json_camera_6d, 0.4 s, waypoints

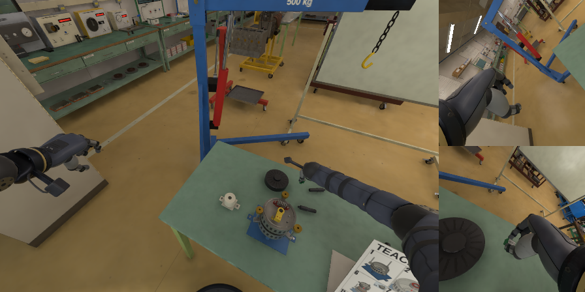R 411 161 868, 1 68 74, 61 -59 53, 3, tips 15 34 124, 16 58 125, 7 44 64, -10 41 57, -22 41 51. L -384 37 521, -14 37 92, -34 86 -39, 26, tips 15 -18 124, 15 -75 125, 6 -44 74, -10 -40 66, -21 -39 60. Base. Camera 1602, 0 -69 -72
{"right": {"position": [0.411, 0.161, 0.868], "rotation": [-0.795, -0.439, 0.420, 0.607, -0.590, 0.532], "gripper": 0.003, "thumb": [0.015, 0.034, 0.124], "index": [0.016, 0.058, 0.125], "middle": [0.007, 0.044, 0.064], "ring": [-0.010, 0.041, 0.057], "little": [-0.022, 0.041, 0.051]}, "left": {"position": [-0.384, 0.037, 0.521], "rotation": [0.931, 0.364, -0.001, -0.335, 0.856, -0.393], "gripper": 0.026, "thumb": [0.015, -0.018, 0.124], "index": [0.015, -0.075, 0.125], "middle": [0.006, -0.044, 0.074], "ring": [-0.010, -0.040, 0.066], "little": [-0.021, -0.039, 0.060]}, "base": [0.000, 0.000, 0.000]}

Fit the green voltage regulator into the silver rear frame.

{"right": {"position": [0.423, 0.195, 0.788], "rotation": [-0.820, -0.440, 0.366, 0.561, -0.746, 0.359], "gripper": 0.000, "thumb": [0.016, 0.046, 0.120], "index": [0.018, 0.046, 0.120], "middle": [0.007, 0.045, 0.063], "ring": [-0.010, 0.043, 0.055], "little": [-0.021, 0.041, 0.051]}, "left": {"position": [-0.383, 0.037, 0.520], "rotation": [0.931, 0.365, 0.000, -0.335, 0.856, -0.393], "gripper": 0.026, "thumb": [0.015, -0.019, 0.124], "index": [0.015, -0.075, 0.125], "middle": [0.006, -0.044, 0.074], "ring": [-0.010, -0.040, 0.066], "little": [-0.021, -0.039, 0.060]}, "base": [0.000, 0.000, 0.000]}
